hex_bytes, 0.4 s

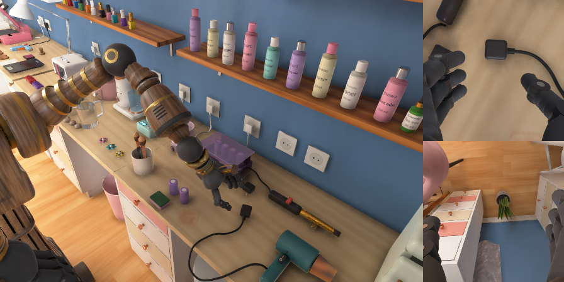R -277 479 195, 0 100 0, 69 0 73, 126, tips 0 -75 145, 23 74 147, 0 74 147, -23 74 147. L 86 694 636, 57 82 1, -31 23 -92, 66, tips 0 43 145, 23 -41 147, 0 -41 147, -23 -41 147. Camera 798, 2 60 80, 100 -3 0

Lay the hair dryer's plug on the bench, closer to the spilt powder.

8008008008008008000008008008008008008008008008008008008007EC801878800800800796800800800800800800800800800800800800
